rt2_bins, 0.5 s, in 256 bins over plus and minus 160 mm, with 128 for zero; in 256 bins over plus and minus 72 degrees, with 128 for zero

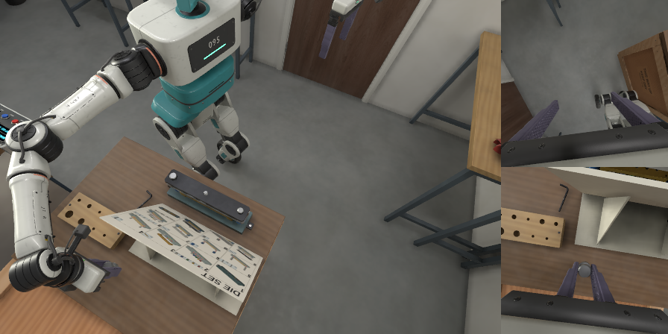R 345 -660 128, -3 13 -99, 97 24 0, 29. L 407 330 346, 0 0 -100, 0 -100 0, 128. Base. Camera 686 -488 910, -28 38 -88, 76 64 4

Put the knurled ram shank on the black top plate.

0 140 149 218 127 130 139 255 128 128 128 128 128 128 0 128 128 128
